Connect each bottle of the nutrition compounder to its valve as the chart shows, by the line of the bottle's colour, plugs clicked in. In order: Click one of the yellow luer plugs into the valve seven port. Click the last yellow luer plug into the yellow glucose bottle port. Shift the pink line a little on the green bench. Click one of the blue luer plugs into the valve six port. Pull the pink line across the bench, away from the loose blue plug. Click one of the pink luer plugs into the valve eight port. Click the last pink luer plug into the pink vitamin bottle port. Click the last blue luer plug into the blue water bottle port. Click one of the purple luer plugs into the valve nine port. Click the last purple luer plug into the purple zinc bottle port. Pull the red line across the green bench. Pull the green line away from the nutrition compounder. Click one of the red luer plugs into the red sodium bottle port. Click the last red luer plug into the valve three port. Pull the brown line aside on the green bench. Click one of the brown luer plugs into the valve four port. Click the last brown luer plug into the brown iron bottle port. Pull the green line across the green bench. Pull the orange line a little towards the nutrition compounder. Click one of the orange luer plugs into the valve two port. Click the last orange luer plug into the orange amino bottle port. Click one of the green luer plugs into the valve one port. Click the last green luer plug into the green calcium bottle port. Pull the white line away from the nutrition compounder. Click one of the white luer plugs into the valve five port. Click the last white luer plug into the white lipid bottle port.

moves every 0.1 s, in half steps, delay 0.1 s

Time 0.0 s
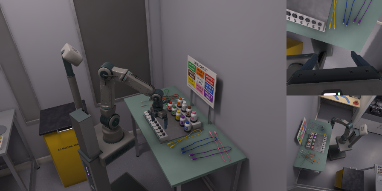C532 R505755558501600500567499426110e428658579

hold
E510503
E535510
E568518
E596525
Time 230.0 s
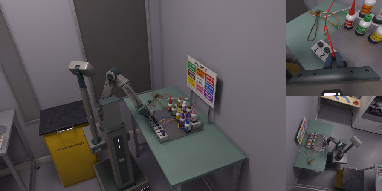C532 R492805655530570564591500458013e424702654

hold
R498516501
R498524501
R498524501
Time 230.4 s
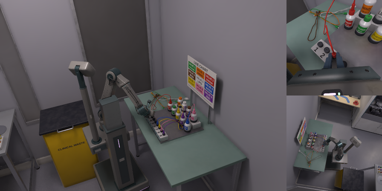C532 R492805655530570565591500458013e424702654

hold
hold
R498506501
R498498501
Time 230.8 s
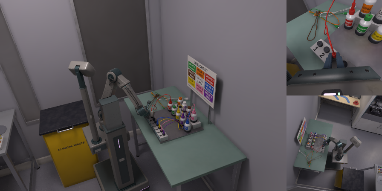C532 R492806655531569565591499458013e425703654

R498496501
hold
hold
R498496501502500499515
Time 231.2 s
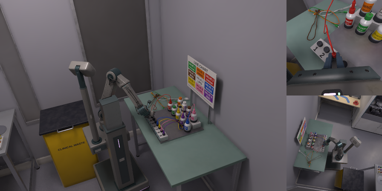C532 R492806655530571564591500458013e424702654

hold
hold
hold
R498496494
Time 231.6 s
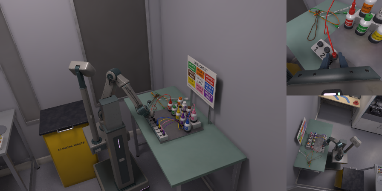C532 R492806655530571564591500458028e424702654

R496486487
R489472474
R483458463
R483454462499500509500
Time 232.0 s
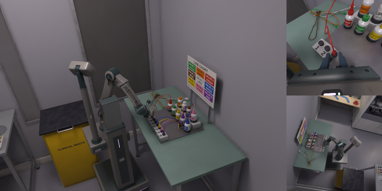C532 R491802651530571564591500458028e422702654

R487460468499504523500
R495468479501508534500
R499470485500510538500
R504472486500510538500
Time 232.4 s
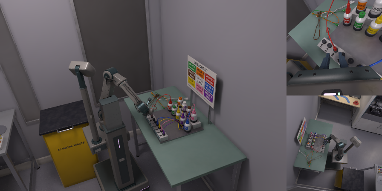C532 R488794645520575563588515454028e419701653

R504474488498510539500
R507476489498512539500
R509476490498514539500
R510476492496516537500e527512499
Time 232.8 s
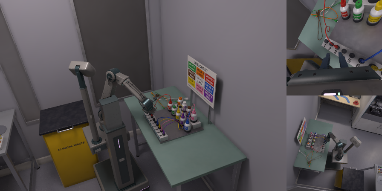C532 R489788643504579561576537447028e423702654

R513478496496518537500e527512499
R514478497495518535500
R517482501495518535500
R518482504494520534500
